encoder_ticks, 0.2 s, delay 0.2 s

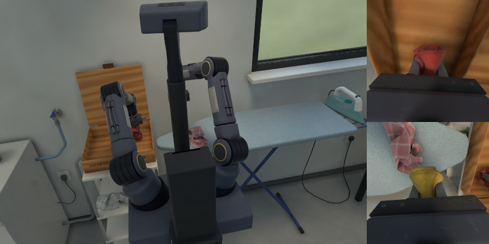R joints -23 43 -6 75 -16 69 25, 539 -76 1022, 0 0 -100, 0 100 0, 28. L joints -7 57 -11 67 -13 57 9, 606 194 883, 0 0 -100, -1 100 0, 31. Torso joints 540. Base. Camera -713 85 1745, 84 -12 -53, -18 -98 -7
1783,2535,1981,2901,1866,2838,2335,28,1966,2698,1921,2809,1905,2700,2146,31,540,0,0,2048

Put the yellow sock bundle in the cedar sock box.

1783,2535,1981,2901,1866,2838,2335,27,1970,2709,1921,2811,1904,2685,2146,30,540,0,0,2048
